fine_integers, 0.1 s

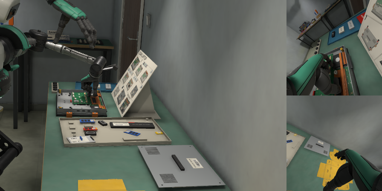R 438 -195 444, 0 0 -100, 100 0 0, 96, tips 15 -12 123, 21 106 124, 4 106 125, -13 107 122, -28 104 102. L 362 598 37, 0 0 -100, 57 -82 0, 23, tips 17 -20 107, 16 -74 108, 7 -43 74, -10 -40 66, -22 -39 59. Base. Camera 729 -1482 658, -4 96 -27, 99 7 8
43802,-19535,44372,22205,22211,-20,9600,1495,-1203,12307,2112,10564,12424,395,10632,12533,-1254,10667,12163,-2815,10435,10223,36180,59809,3695,29970,9358,1,2331,1660,-2034,10673,1634,-7396,10780,652,-4335,7373,-961,-4008,6568,-2158,-3925,5920,0,0,0

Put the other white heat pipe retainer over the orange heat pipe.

43787,-19541,44375,22205,22211,-18,9600,1492,-1200,12307,2112,10562,12425,393,10631,12533,-1256,10666,12164,-2816,10434,10224,36772,58815,5085,30008,9222,3,4356,1461,-540,12158,1477,-9100,12385,651,-4345,7361,-963,-3999,6565,-2117,-3940,5838,-3,10,1
